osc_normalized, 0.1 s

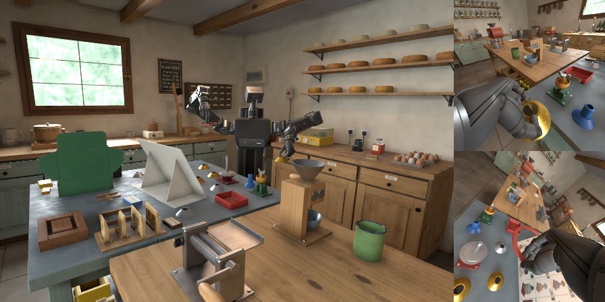R 573 -290 352, 1 0 -100, 97 25 1, 3, tips 13 31 105, 20 47 105, 6 48 105, -9 36 47, -18 36 43. L 621 143 162, 20 -55 -81, -94 -34 0, 18, tips 14 -17 91, 14 -60 92, 5 -37 56, -8 -35 50, -18 -34 46. Base. Camera 2095 -114 491, -98 -4 -20, -4 100 2

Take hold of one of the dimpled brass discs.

[-0.015, 0.074, -0.120, 0.007, -0.014, -0.013, 1.00, 0.000, 0.000, 0.000, 0.000, 0.000, 0.000, 0.000, 0.000, 0.000, 0.000, 0.000, 0.000, 0.000, 0.000, 0.000, 0.000, 0.000, 0.000, 0.000, 0.000, 0.000, 0.63, 0.000, 0.000, 0.000, 0.000, 0.000, 0.000, 0.000, 0.000, 0.000, 0.000, 0.000, 0.000, 0.000, 0.000, 0.000, 0.000, 0.000, 0.000]
